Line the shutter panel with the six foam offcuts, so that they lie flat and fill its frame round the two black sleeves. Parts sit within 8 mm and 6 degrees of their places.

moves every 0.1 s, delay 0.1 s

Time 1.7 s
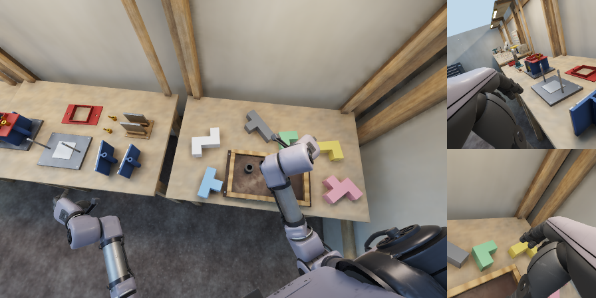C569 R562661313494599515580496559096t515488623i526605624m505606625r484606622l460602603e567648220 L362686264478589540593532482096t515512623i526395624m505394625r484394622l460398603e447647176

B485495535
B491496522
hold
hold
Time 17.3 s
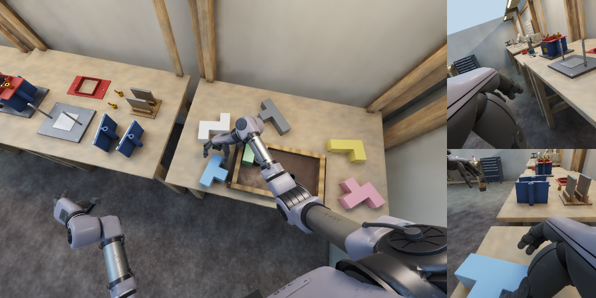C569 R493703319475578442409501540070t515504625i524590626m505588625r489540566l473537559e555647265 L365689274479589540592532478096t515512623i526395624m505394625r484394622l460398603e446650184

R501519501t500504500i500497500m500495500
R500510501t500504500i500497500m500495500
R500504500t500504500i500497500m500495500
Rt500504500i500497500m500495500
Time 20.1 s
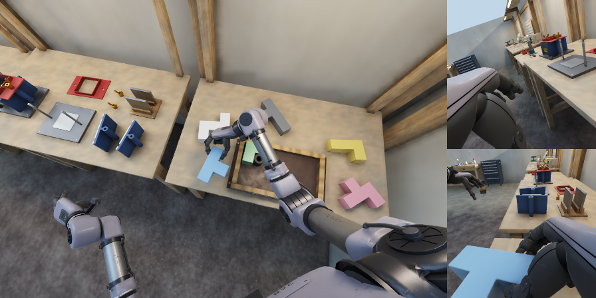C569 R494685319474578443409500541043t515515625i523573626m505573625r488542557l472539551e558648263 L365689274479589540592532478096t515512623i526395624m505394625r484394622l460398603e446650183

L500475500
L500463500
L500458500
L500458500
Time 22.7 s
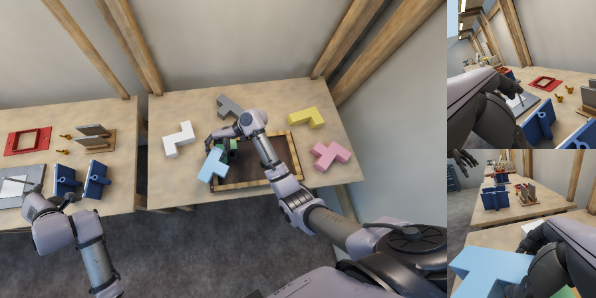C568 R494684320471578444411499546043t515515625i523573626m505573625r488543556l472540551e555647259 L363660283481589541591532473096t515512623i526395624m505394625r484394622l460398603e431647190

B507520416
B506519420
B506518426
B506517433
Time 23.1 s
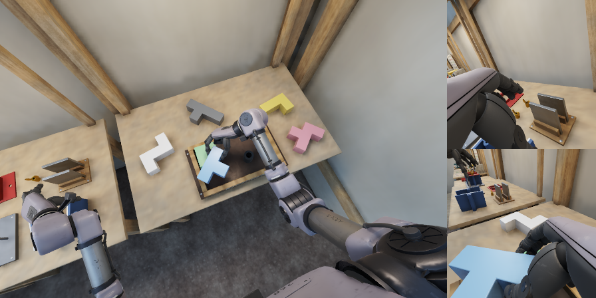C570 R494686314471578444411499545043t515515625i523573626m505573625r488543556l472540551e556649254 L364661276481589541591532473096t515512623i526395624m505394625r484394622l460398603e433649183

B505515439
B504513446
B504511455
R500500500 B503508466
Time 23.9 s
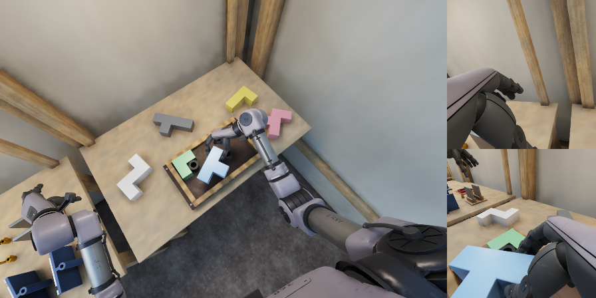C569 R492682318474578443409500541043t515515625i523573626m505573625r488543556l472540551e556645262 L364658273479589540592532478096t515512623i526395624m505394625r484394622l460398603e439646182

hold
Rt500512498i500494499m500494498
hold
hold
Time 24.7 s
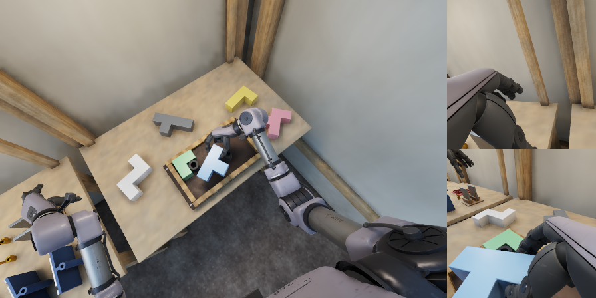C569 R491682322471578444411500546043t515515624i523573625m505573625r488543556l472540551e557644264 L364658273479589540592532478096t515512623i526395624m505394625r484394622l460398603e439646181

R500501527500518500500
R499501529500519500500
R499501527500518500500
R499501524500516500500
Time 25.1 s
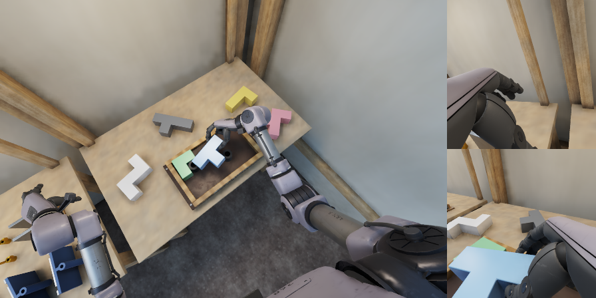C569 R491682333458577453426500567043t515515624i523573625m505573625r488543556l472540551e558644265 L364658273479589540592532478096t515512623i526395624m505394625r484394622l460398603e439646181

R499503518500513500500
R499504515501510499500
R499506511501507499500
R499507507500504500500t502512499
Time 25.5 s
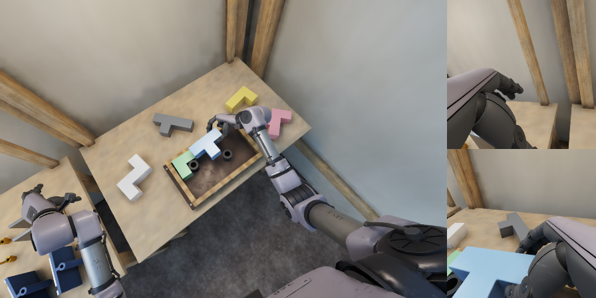C569 R490683341451578461438500578043t515515624i523573625m505573625r488543556l472540551e556644265 L364658273479589540592532478096t515512623i526395624m505394625r484394622l460398603e439646181

R500505503
hold
hold
hold
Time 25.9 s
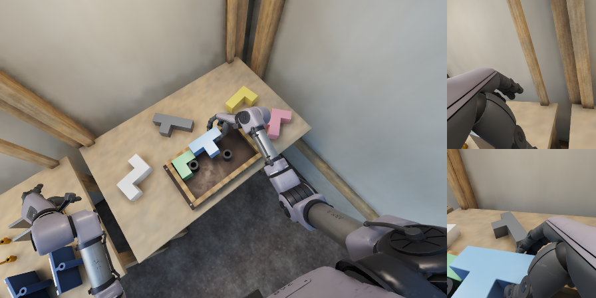C569 R490685342450578462440500580043t515515624i523573625m505573625r488543556l472540551e556644265 L364658273479589540592532478096t515512623i526395624m505394625r484394622l460398603e439646181

R501502502499499502500
R501504503497499504500
R502504504495498505500
R501505503495498506500
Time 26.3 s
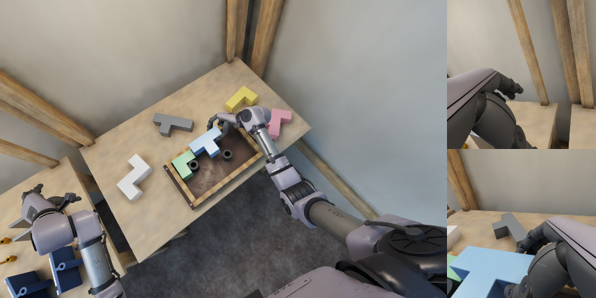C569 R490686343447574458438501579043t515515624i523573626m505573625r488543556l472540551e558643268 L364658273479589540592532478096t515512623i526395624m505394625r484394622l460398603e439646181

R501505502497499504500
R501507501
R500509499
R500511500
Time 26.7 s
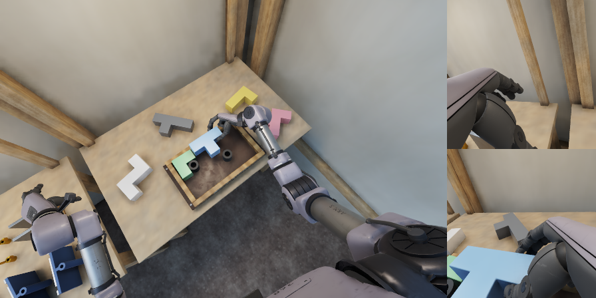C569 R490689344445571456438501578043t515515624i523573626m505573625r488543556l472540551e558642271 L364658273479589540592532478096t515512623i526395624m505394625r484394622l460398603e439646181

R499513500
R499515499
R499515499
R500514500
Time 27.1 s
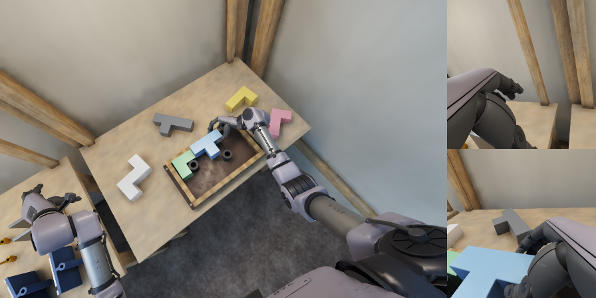C569 R490695343445571456438501578043t515515624i523573626m505573625r488543556l472540551e557641272 L364658273479589540592532478096t515512623i526395624m505394625r484394622l460398603e439646181

R500511501
R499509500
R498508500
R497507501
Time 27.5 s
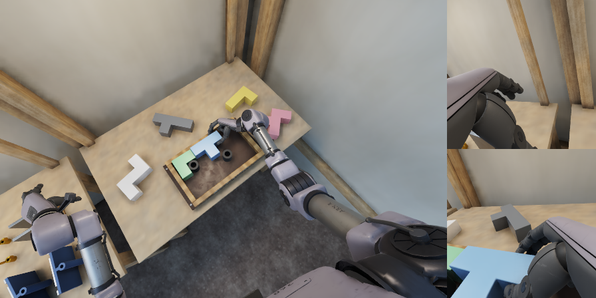C569 R490699343445571456438501578043t515515624i523573625m505573625r488543556l472540551e556640273 L364658273479589540592532478096t515512623i526395624m505394625r484394622l460398603e439646181

hold
R499502501
hold
hold
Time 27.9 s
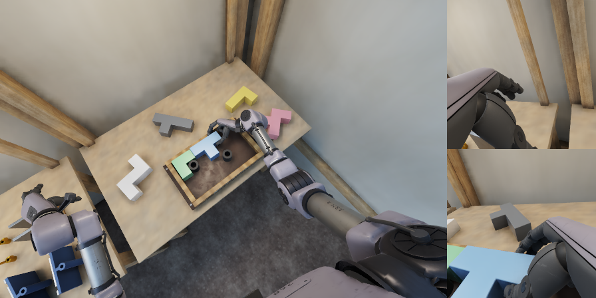C569 R489700344445571456438501578043t515515624i523573625m505573625r488543556l472540551e555640274 L364658273479589540592532478096t515512623i526395624m505394625r484394622l460398603e439646181

hold
Rt500506499i500497499m500497499
R500501500t501500500i500499500m500499500
Rt500499500i500501500m500501500
hold
Rt499500500i500501500m500502500
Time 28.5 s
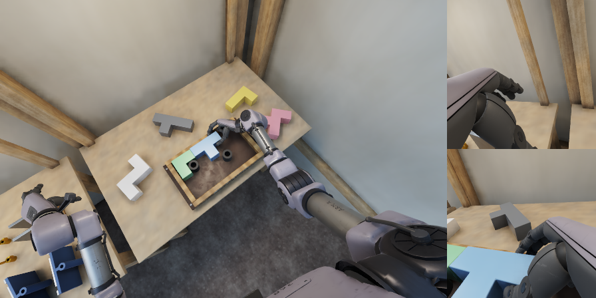C569 R489700344445571456438500578046t515513624i523574626m505574625r488543556l472540551e555640274 L364658273479589540592532478096t515512623i526395624m505394625r484394622l460398603e439646181

R500497500t500499500i500502500
R501484500t500495500i500505500m500505500
R503469501500501500500t500493500i501510500m500509500r500498505l500499504
R515460505500504499500t500491500i501512500m500512500r500499505l501497505
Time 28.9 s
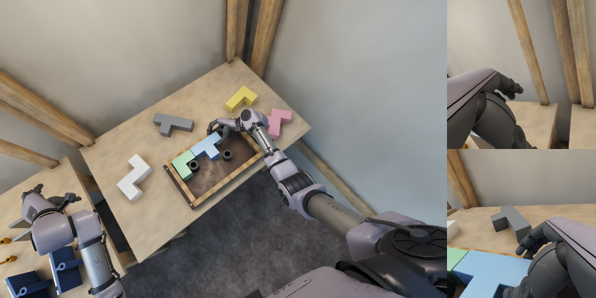C569 R490694344445571456438500579056t515508625i523580626m505580625r488542557l472540552e557641272 L364658273479589540592532478096t515512623i526395624m505394625r484394622l460398603e439646181

R528460509500508499500t500493500i501510500m500511500r500499505l501498506
R543470514500512499500t500497500r500499505l500499505
R551483517501514499500r500499505
R555493519501515499500t500501500
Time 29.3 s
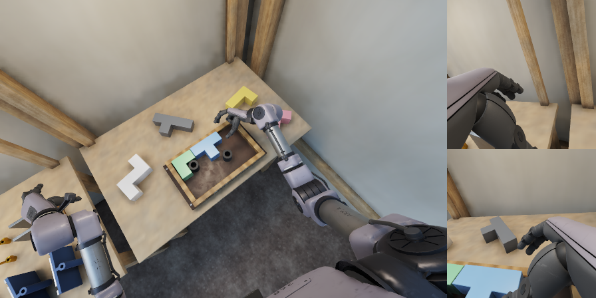C569 R505682350440572466451501587072t515502625i524590626m505590625r489540564l473538559e571643268 L364658273479589540592532478096t515512623i526395624m505394625r484394622l460398603e439646181

R556498519501515499500l500500501
R556500519501515499500
R555500519501515499500
R555500519500515498500
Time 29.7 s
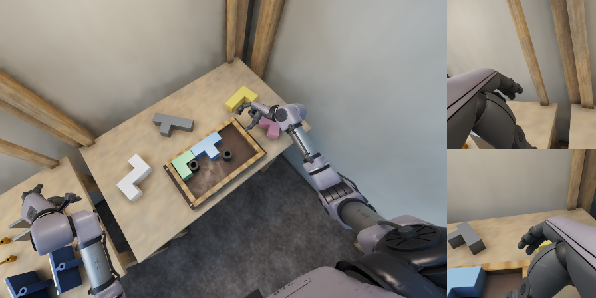C569 R527681358436574480470500596072t515503625i524590626m505591625r489540566l473538559e589639266 L364658273479589540592532478096t515512623i526395624m505394625r484394622l460398603e439646181

R556500519500515498500
R556500519500515498500
R556500520501516498500
R556501520501516498500
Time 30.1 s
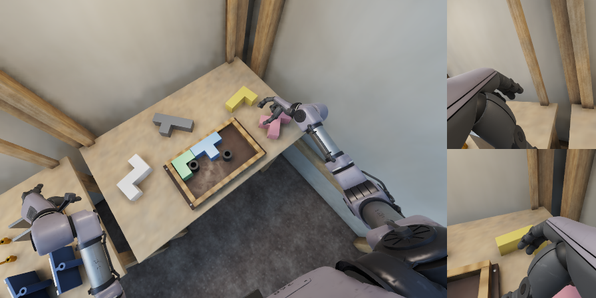C569 R550681367435576494492501600072t515503625i524590626m505591625r489540566l473538559e603633266 L364658273479589540592532478096t515512623i526395624m505394625r484394622l460398603e439646181

R555504519500515498500
R553509518500515498500
R547516516500514498500
R535524512500511498500
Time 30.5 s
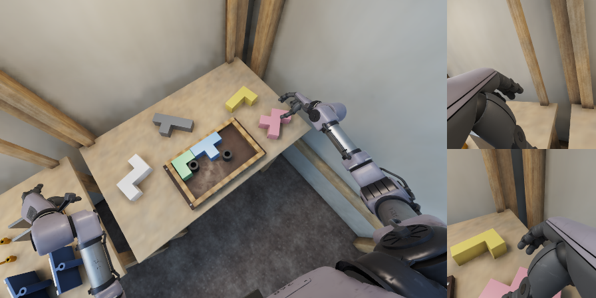C569 R572684375437577508513501599072t515503625i524590626m505591625r489540566l473538559e610629267 L364658273479589540592532478096t515512623i526395624m505394625r484394622l460398603e439646181

R522527508500508499500
R510525504
R504520501
R501511501
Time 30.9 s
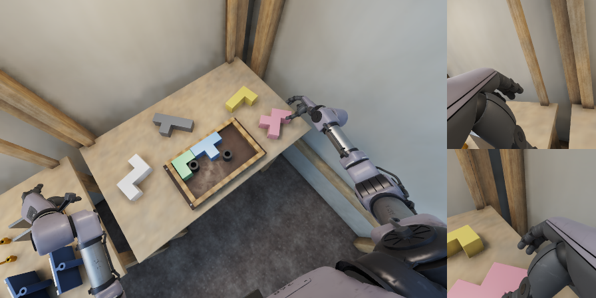C569 R579694377438577512519501598072t515503625i524590626m505591625r489540566l473538559e606630270 L364658273479589540592532478096t515512623i526395624m505394625r484394622l460398603e439646181

R500504500
hold
hold
R499514501t500503500i500498500m500496500
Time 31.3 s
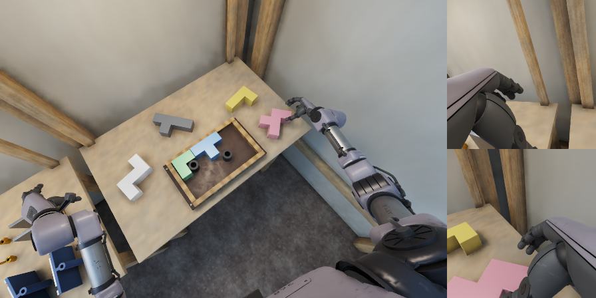C569 R579695377438578512520500598072t515503625i524590626m505591625r489540566l473538559e605630270 L364658273479589540592532478096t515512623i526395624m505394625r484394622l460398603e439646181

R499526501501500499500t500504500i500496500m500495500
R498527500t500504500m500495500
R500519500t500504500i500496500m500495500
R501510500t500504500i500496500m500495500
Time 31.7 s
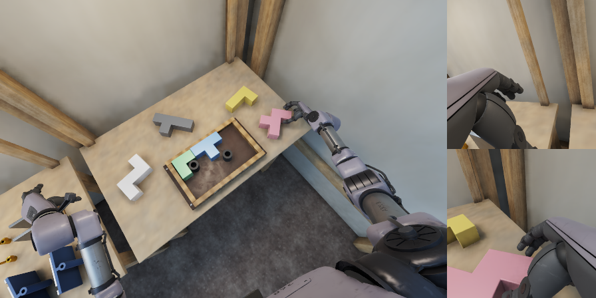C569 R578705377439578513519499598062t515508625i524586626m505585625r489540566l473538559e599632274 L364658273479589540592532478096t515512623i526395624m505394625r484394622l460398603e439646181

Rt500504500i500496500m500495500
Rt500504500i500496500m500495500
Rt500504500i500495500m500495500
Rt500504500i500495500m500495500
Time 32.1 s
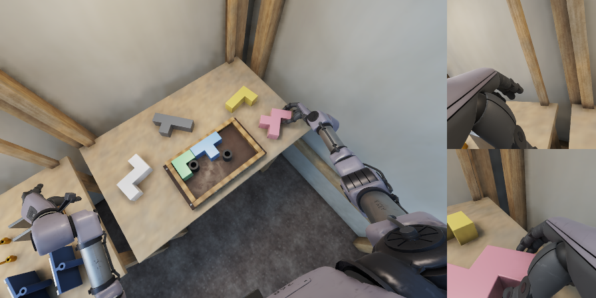C569 R578705377439578513519499598052t515512625i524580626m505578625r489540566l473538559e599632274 L364658273479589540592532478096t515512623i526395624m505394625r484394622l460398603e439646181

Rt500504500i500495500m500495500
Rt500504500i499495500m500495500
Rt500499500i499495500m500501500
R500499500i499494500m500501500
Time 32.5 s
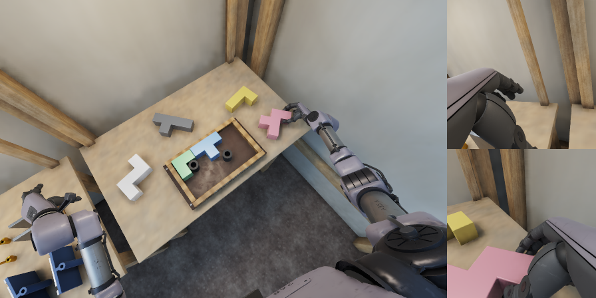C569 R578705377439578513519499598046t515514625i523575626m505575625r489540566l473538559e598632274 L364658273479589540592532478096t515512623i526395624m505394625r484394622l460398603e439646181

R500494500t500505499i500498499m500498499
R501488500t500511499i500498499m500495499r500500498l500500498
R501480501t501515498i500497499m500494499r500500497
R500473501i500495499l500500497
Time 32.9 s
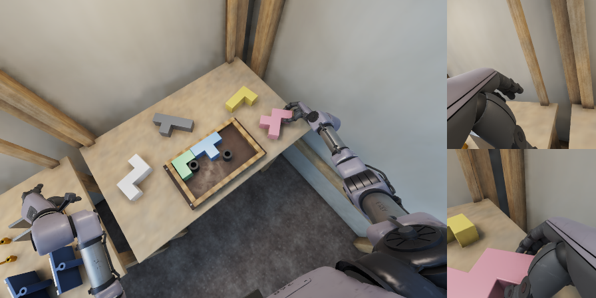C569 R578701377439578513520499598044t515515624i523575625m505574625r489540564l473538558e601632272 L364658273479589540592532478096t515512623i526395624m505394625r484394622l460398603e439646181

R498466500i499493499m500493499r500500497
R493461498500498500500r500500497l500500498
R480464495500492500500l500500498
R465471492500485501500r500500497l500500498
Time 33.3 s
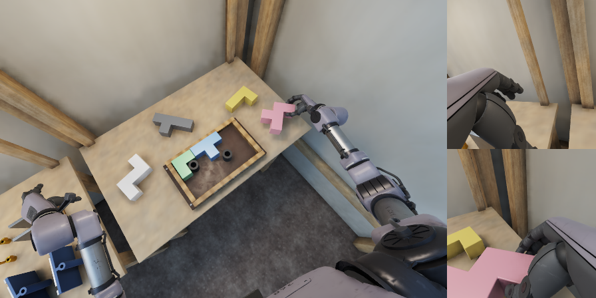C569 R575686376439579510515499599043t515516624i523574625m505574625r489540560l473538555e609629268 L364658273479589540592532478096t515512623i526395624m505394625r484394622l460398603e439646181

R453481489499482501500
R447489487499480501500r500501497l500501498
R446497486500480501500
R446499487500480501500
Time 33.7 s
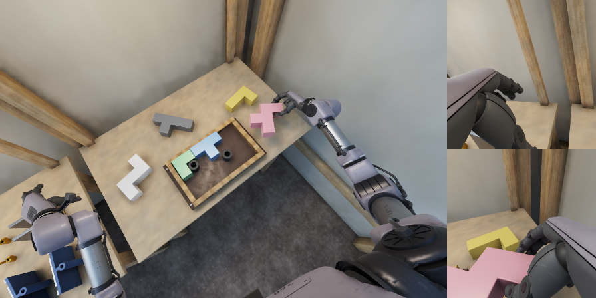C569 R555681371438578493489500599043t515516624i523574625m505574625r488541557l473538553e603631270 L364658273479589540592532478096t515512623i526395624m505394625r484394622l460398603e439646181

R445499487500480500500i500494499m500494498r500501499l500501498
R446499488500481500500
R447500487500481500500
R448501487499481500500
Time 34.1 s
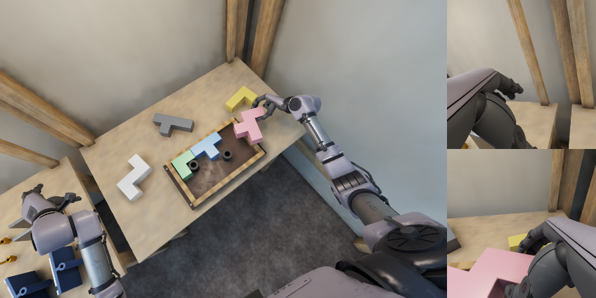C569 R533681364442578477462500593043t515516624i523574625m505574625r488542556l472539551e589636274 L364658273479589540592532478096t515512623i526395624m505394625r484394622l460398603e439646181

R452501489499482500500
R458502491500485500500
R466505492500489500500
R473507492500493500500
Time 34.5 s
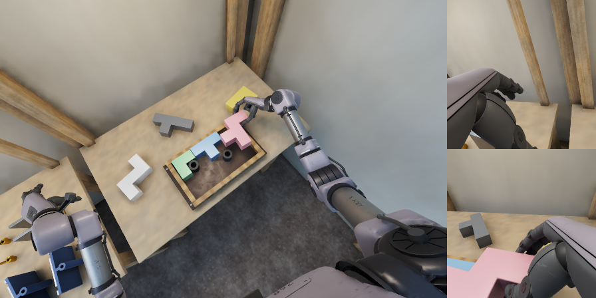C569 R515682360449578464443500582043t515516624i523574625m505574625r488542556l472539551e574637279 L364658273479589540592532478096t515512623i526395624m505394625r484394622l460398603e439646181

R482508495500496500500
R491508497
R497506499
hold
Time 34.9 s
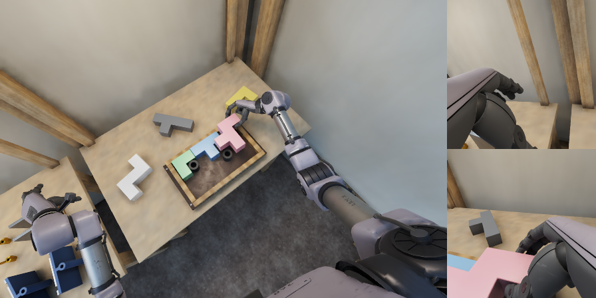C569 R510685358450578463440500580043t515516624i523574625m505574625r488542556l472539551e569637280 L364658273479589540592532478096t515512623i526395624m505394625r484394622l460398603e439646181

hold
hold
R499503502498499502500
R498505503497497504500
R499506503
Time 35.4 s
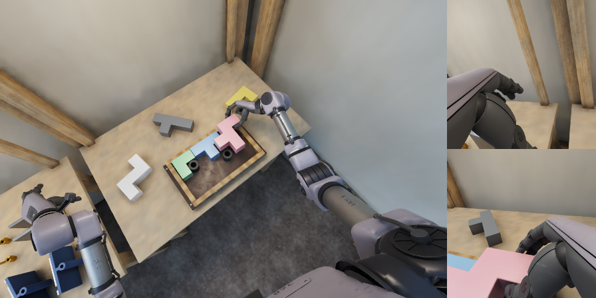C569 R510686358449576461439500580043t515516624i523574625m505574625r488542556l472539551e568636282 L364658273479589540592532478096t515512623i526395624m505394625r484394622l460398603e439646181

R500506501
R500510499
R499511499
R498513499
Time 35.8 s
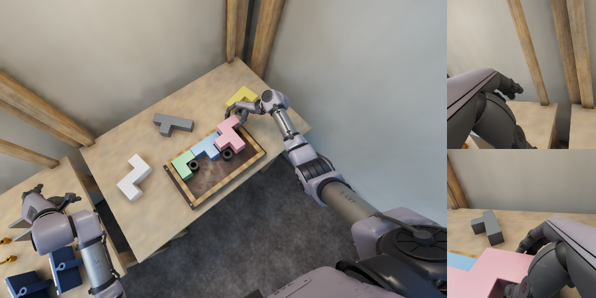C569 R510689359448575459438500579043t515516624i523574625m505574625r488542556l472539551e567635283 L364658273479589540592532478096t515512623i526395624m505394625r484394622l460398603e439646181

R498514498500499500500
R498515498
R499514499
R500512500
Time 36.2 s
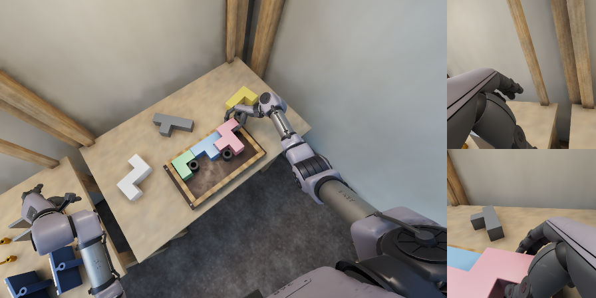C569 R509695358448575459437500578043t515516624i523574625m505574625r488542556l472539551e564633285 L364658273479589540592532478096t515512623i526395624m505394625r484394622l460398603e439646181

R500510501500501500500
R500508502t502512499r500501499l500501500
R499507502500501499500
hold
